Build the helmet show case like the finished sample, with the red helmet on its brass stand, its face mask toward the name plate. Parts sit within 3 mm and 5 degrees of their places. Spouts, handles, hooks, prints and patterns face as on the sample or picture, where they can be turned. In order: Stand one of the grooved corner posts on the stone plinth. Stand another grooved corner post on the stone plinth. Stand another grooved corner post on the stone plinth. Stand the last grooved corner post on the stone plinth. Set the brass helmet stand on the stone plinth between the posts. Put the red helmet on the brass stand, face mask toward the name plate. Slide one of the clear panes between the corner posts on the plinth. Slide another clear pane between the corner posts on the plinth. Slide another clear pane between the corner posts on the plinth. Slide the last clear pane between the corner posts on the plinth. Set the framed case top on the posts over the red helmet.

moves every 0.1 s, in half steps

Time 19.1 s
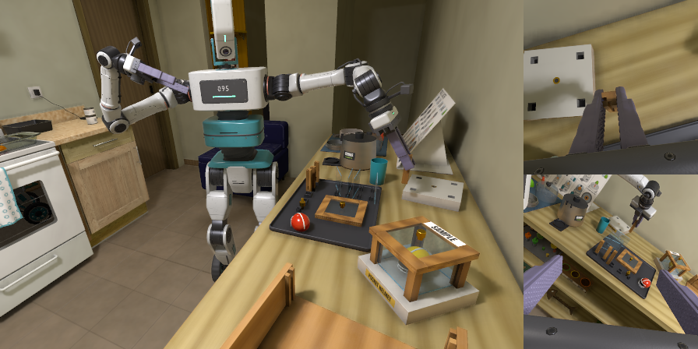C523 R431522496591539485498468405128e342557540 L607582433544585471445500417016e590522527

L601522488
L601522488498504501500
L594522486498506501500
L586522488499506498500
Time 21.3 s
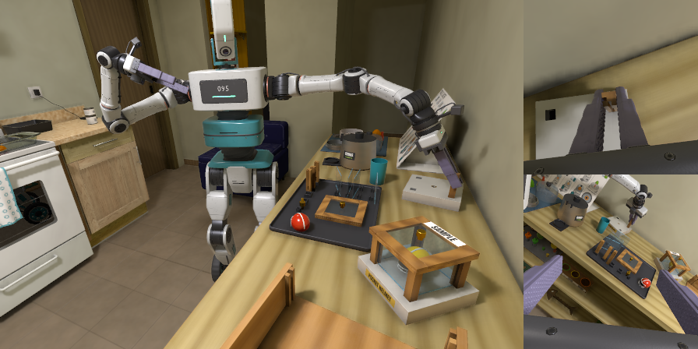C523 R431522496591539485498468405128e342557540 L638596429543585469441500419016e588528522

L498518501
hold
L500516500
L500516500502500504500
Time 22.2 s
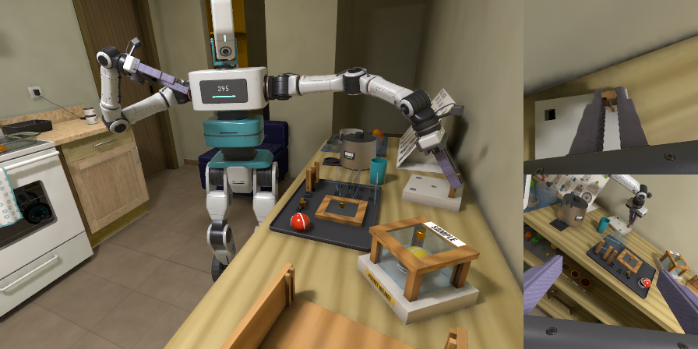C523 R431522496591539485498468405128e342557540 L638596429543585469441500419016e588528522

L498502501
hold
hold
L498502501503500501512
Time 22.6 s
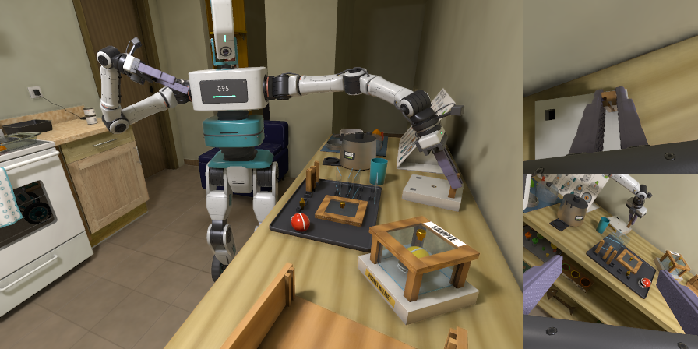C523 R431522496591539485498468405128e342557540 L638596429543585469441500419016e588528522

hold
hold
hold
L500502500
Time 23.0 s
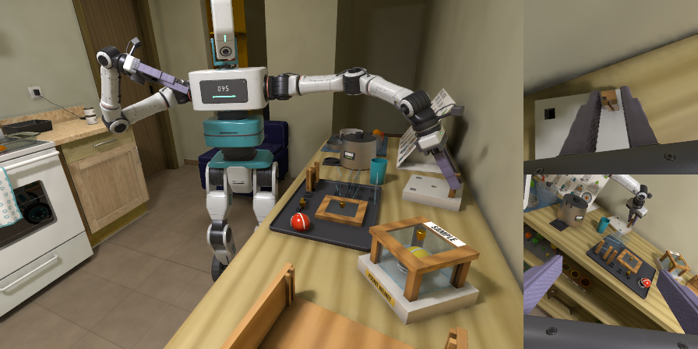C523 R431522496591539485498468405128e342557540 L638597430543585469441501419028e588528522

hold
hold
hold
L500474500
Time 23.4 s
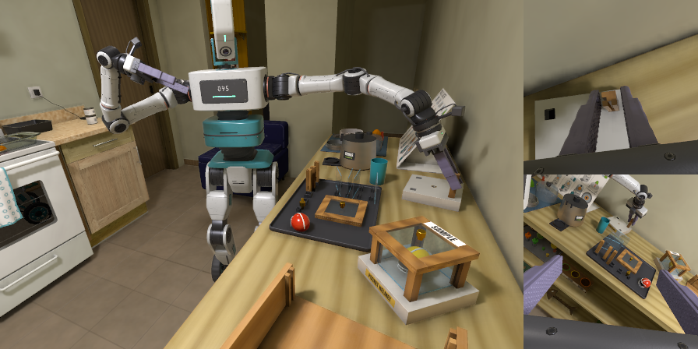C523 R431522496591539485498468405128e342557540 L638596430542585470441501419028e588528521

L500448500
L498438501
L496444502500502500507
L483462505500508500500
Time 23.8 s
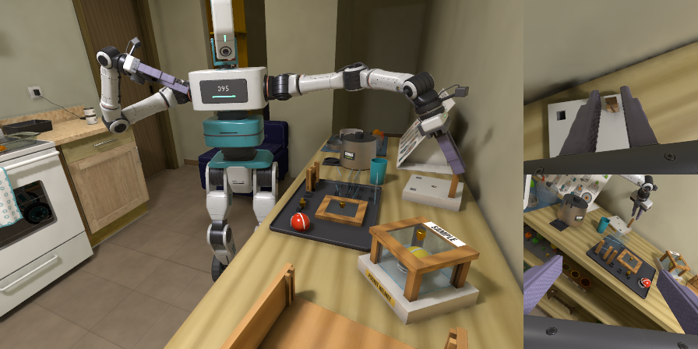C523 R431522496591539485498468405128e342557540 L637583430542585469440500420028e588525523

L462480514500516500500
L434492524500528500500
L407496531500538500500
L389498536501544502500
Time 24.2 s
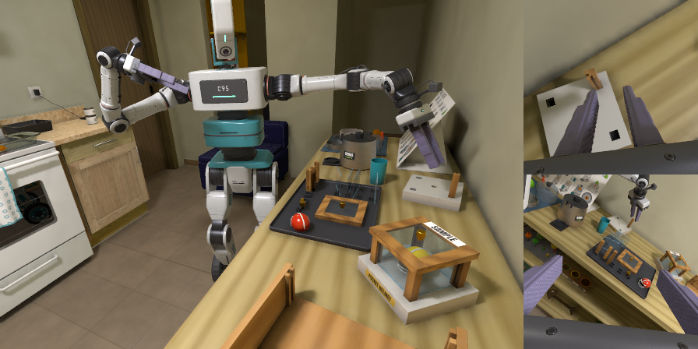C523 R431522496591539485498468405128e342557540 L620581435534585459423500437035e595528535

L380500540501550502500
L376502541501552502500
L375504542503550501500
L375506542503550501500
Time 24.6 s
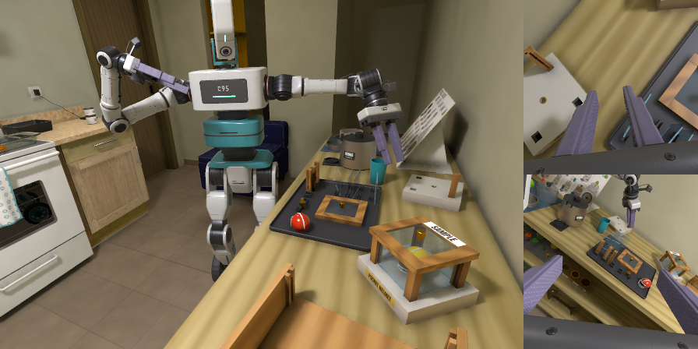C523 R431522496591539485498468405128e342557540 L593581444517585450405501470035e599536549

L375506544503552501500e502528536
L376506546502552504500
L373508545502552504500
L372510547503552501500
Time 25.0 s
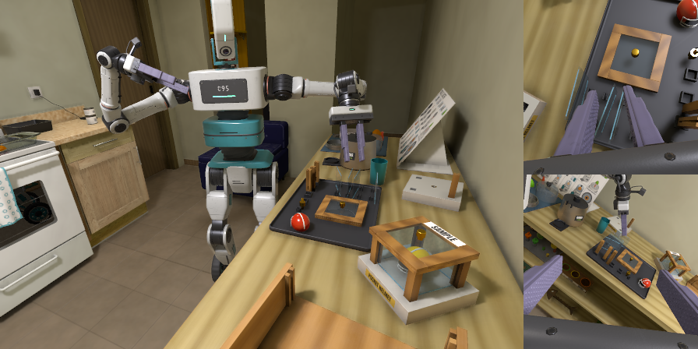C523 R431522496591539485498468405128e342556540 L566582454496585448400501508035e599541556

L374508547503552501500
L386510544503548503500
L399512538503542503500
L426514529503530501500e501498491
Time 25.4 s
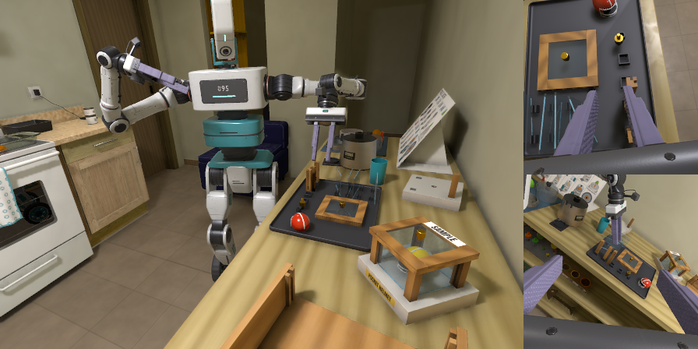C523 R431522496591539485498468405128e342556540 L543584463480586453409501540035e599540556

L453512518501520502500e496504491
L477506508
hold
hold
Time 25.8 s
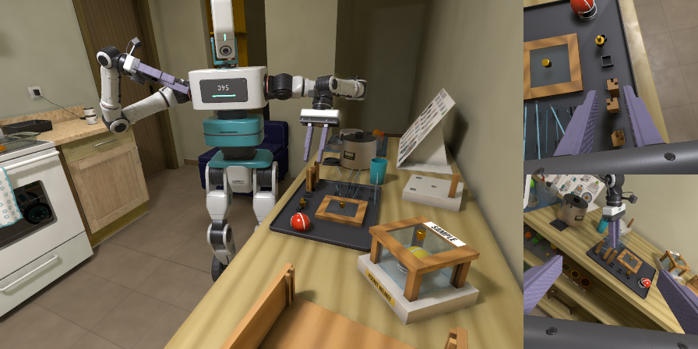C523 R431522496591539485498468405128e342556541 L538585465476586454411500546035e599540555

hold
L500500500
hold
L500510500
L499528498
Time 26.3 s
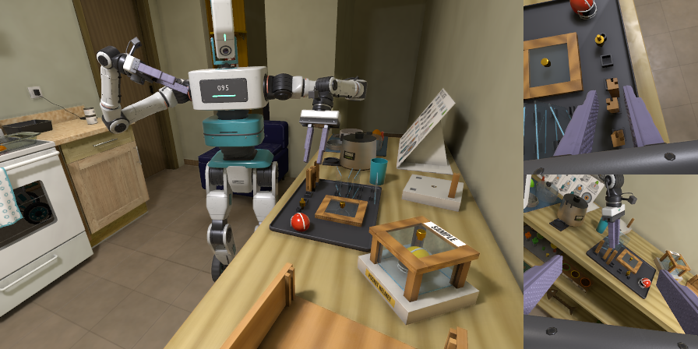C523 R431522496591539485498468405128e342556541 L538587465476586454411500546035e599540555

L499542498
L500550500
L500548500
L500536500
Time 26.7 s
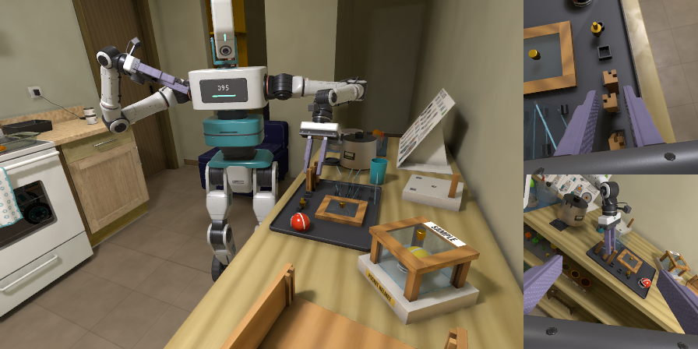C523 R431522496591539485498468405128e342556541 L538597465476586454411500546035e599540555

L500522500
hold
L500502500
L500500500499500498466
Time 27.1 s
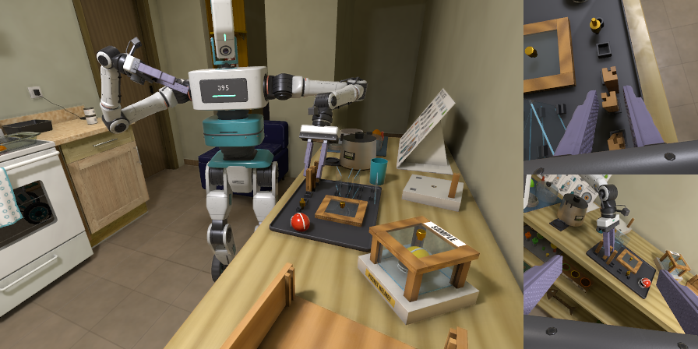C523 R431522496591539485498468405128e342556541 L538599464476586454411500546035e599540555

hold
hold
hold
hold
hold
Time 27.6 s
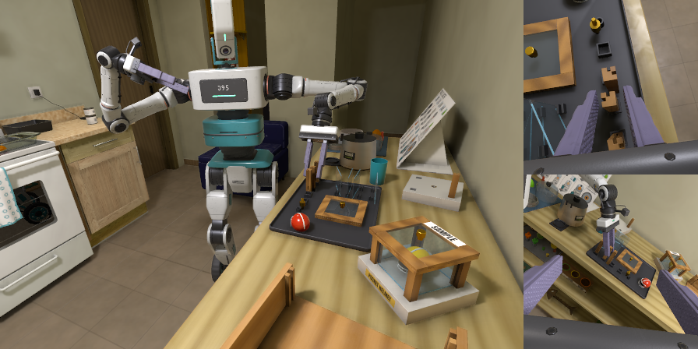C523 R431522496591539485498468405128e342556541 L538599465477586454411501546032e599540555

hold
hold
hold
hold
L500474500
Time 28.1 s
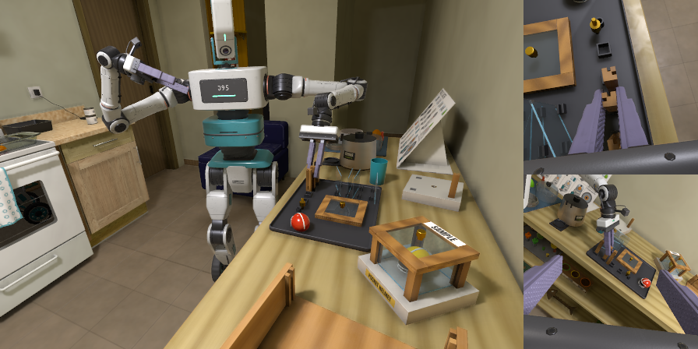C523 R431522496591539485498468405128e342556541 L538599465477586454411501546016e599540555

L500444500
L500420500
L500410500
L502424499
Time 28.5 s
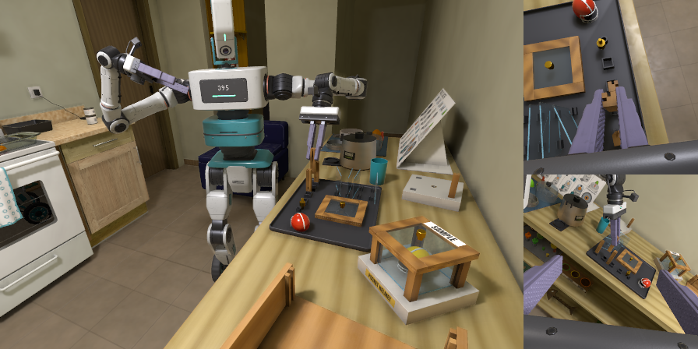C523 R431522496591539485498468405128e342556541 L538581465477586454411501546016e599539554

L507448497500496500500
L527472491500486500500
L550488485500474500500e500510504
L579496477500460500500e499516509
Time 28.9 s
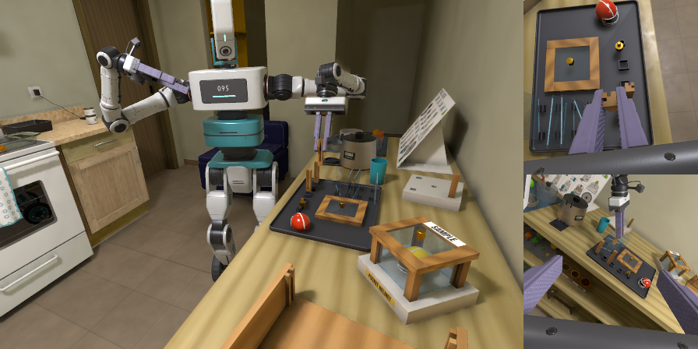C523 R431522496591539485498468405128e342556541 L546576462484586451405500533016e599539553

L600500471500448500500
L610504468500442500500
L615508469500442500500
L615508469499442498500
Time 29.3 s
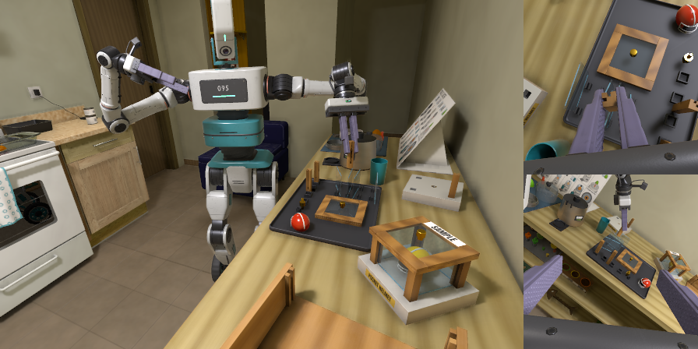C523 R431522496591539485498468405128e342556541 L571576455504586449401499490016e599540555

L614508471499440498500
L615508473499440498500
L615510473499442498500
L613514474499442498500
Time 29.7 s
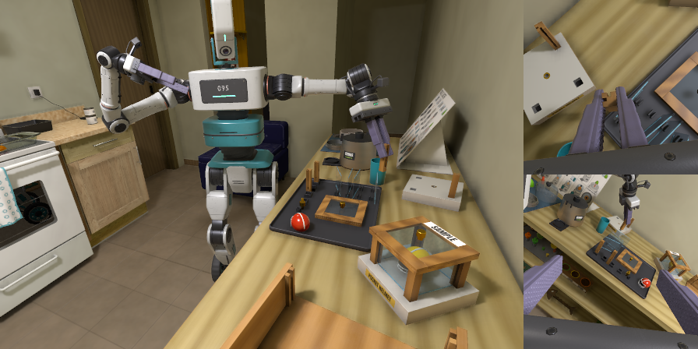C523 R431522496591539485498468405128e342556541 L596579449527586456415500447016e599536550

L608518474499444498500
L596532477499450498500
L579544482499458498500
L550548490499474498500
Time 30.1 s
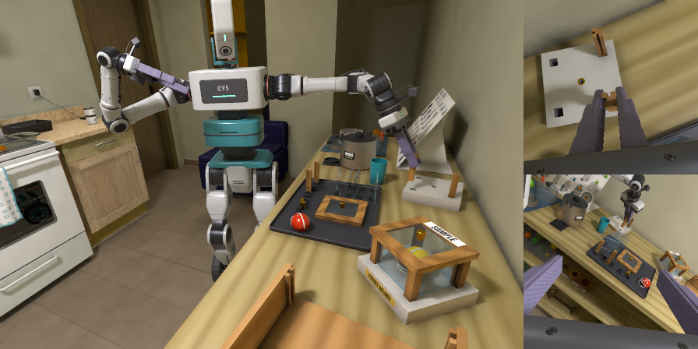C523 R431522496591539485498468405128e342556541 L616586445540586469439500421016e597532542

L522542495499488498500
L506524498
L500508500
hold
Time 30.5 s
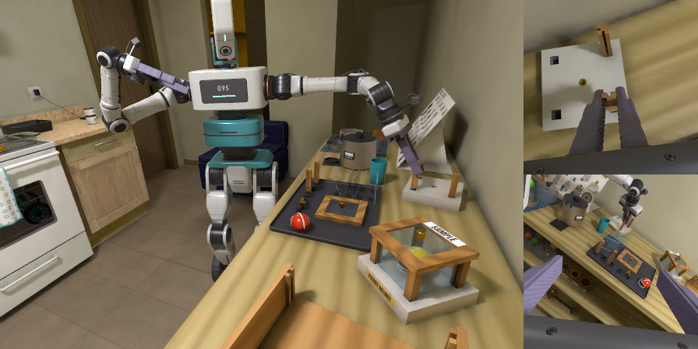C523 R431522496591539485498468405128e342556541 L618591445542586470441500419016e597532540

hold
L499508498
L497516499501500502500
L498520501
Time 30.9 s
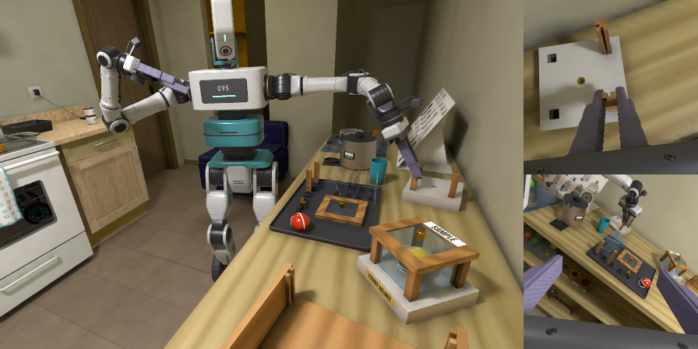C523 R431522496591539485498468405128e342556541 L617593445541586470441500419016e596532540

L500518500
hold
hold
hold
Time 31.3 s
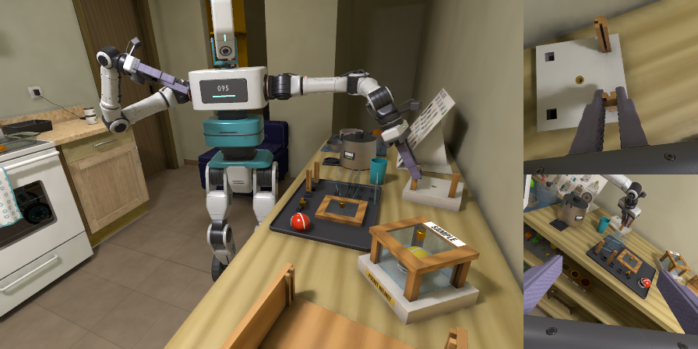C523 R431522496591539485498468405128e342556541 L617595445541586470441500419016e596532540

L500510500
L500516500
L500518500
L500516500
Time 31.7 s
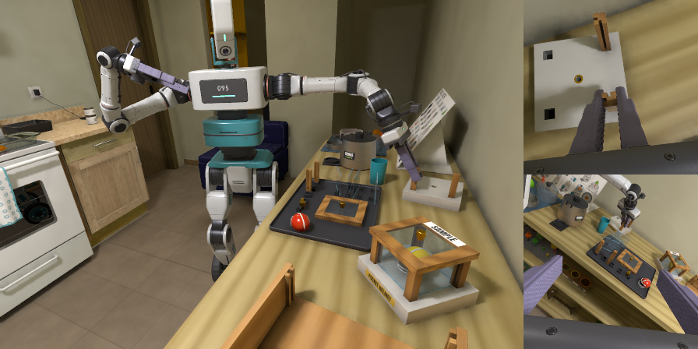C523 R431522497591539485498467405128e342556541 L617596445542586470441500419016e596532539

L500516500
hold
hold
L500508500
L500504500
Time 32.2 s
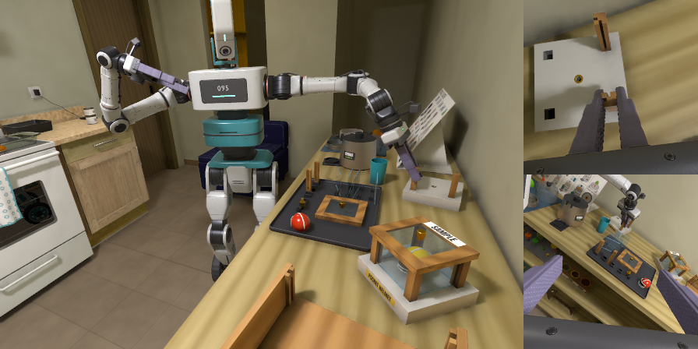C523 R431522496591539485498468405128e342556541 L617596445542586470441500419016e596532540

L500502500500500500500
hold
hold
L500502500500500500512
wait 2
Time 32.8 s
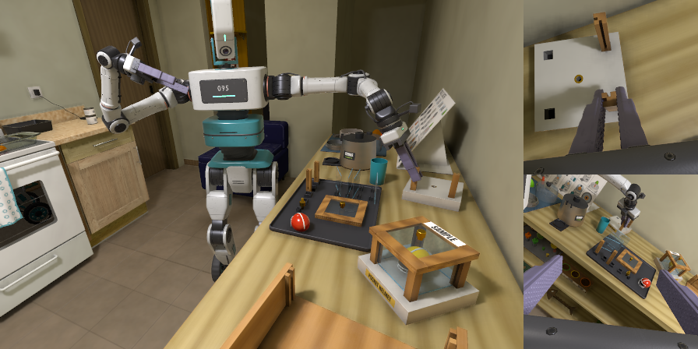C523 R431522496591539485498468405128e342556541 L617596445542585469441500419016e596533540

hold
hold
hold
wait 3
L500474500
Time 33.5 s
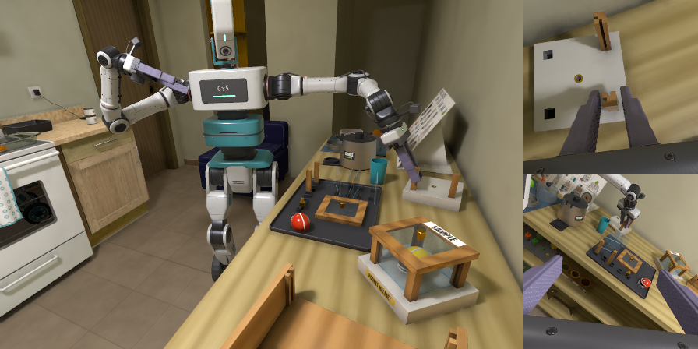C523 R431522496591539485498468405128e342556541 L617597445542585469441500419028e596533540

L500446500500500500507
L500438500
L496444500502502499500
L479460502502510499500
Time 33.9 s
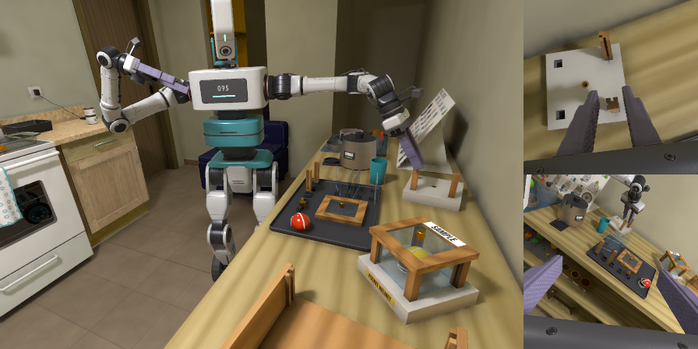C523 R431522496591539485498468405128e342556541 L617585445542586469441500420035e596532540

L458478505500520500500
L432492509500534500500
L408496513500544500500
L391498516501550502500
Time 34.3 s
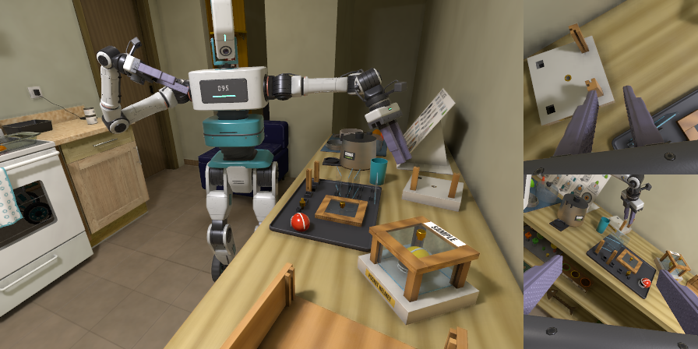C523 R431522496591539485498468405128e342556541 L603581447534585460423501436035e598534546

L385500516501554502500
L383504517501556502500
L384506519501556502500
L382506519501556502500
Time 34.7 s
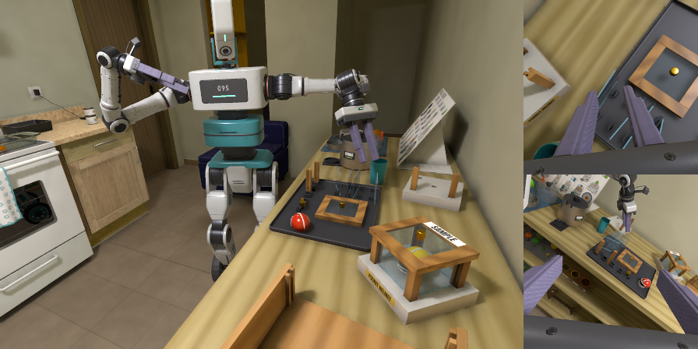C523 R431522496591539485498468405128e342556541 L577582451514586450404500473035e599535551

Re500498500 L382506519501556502500e501508502
L380506520501556502500
L383506521500556500500
L390510523500554500500
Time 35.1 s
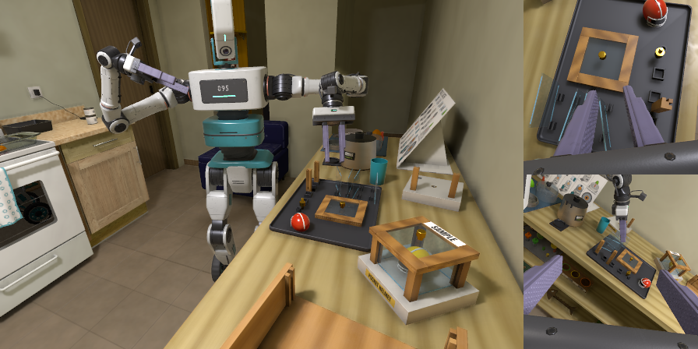C523 R431522496591539485498468405128e342556541 L551583455493586449401501515035e599536550

L402510520501548502500
L428512515501534502500
L456512510501522502500
L478508505
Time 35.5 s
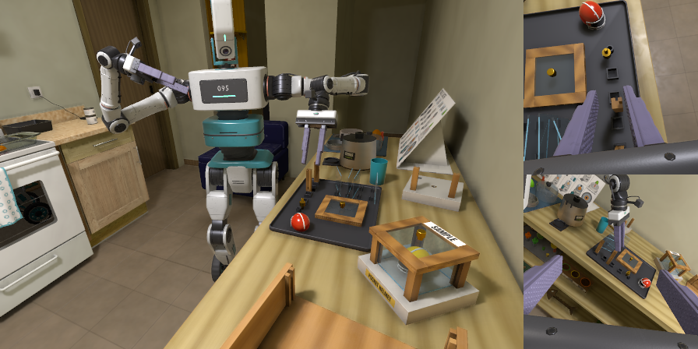C523 R431522496591539485498468405128e342556541 L535585459479586453409501542035e598534547

hold
hold
hold
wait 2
L499500498
